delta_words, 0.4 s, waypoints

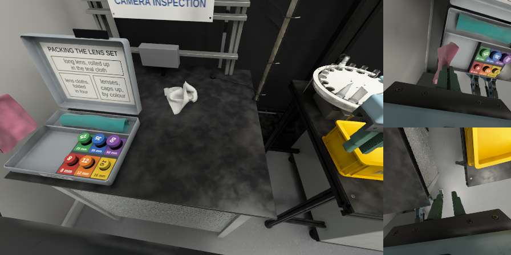R 366 294 192, 0 100 -1, 99 0 -14, 23. L -517 264 294, 0 100 0, 99 0 -14, 4. Base. Head 8 50. Camera 467, 0 77 64, 100 0 0

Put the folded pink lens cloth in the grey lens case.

L left 75 down 47 away 11 tipaway 0 open 2 B500500500
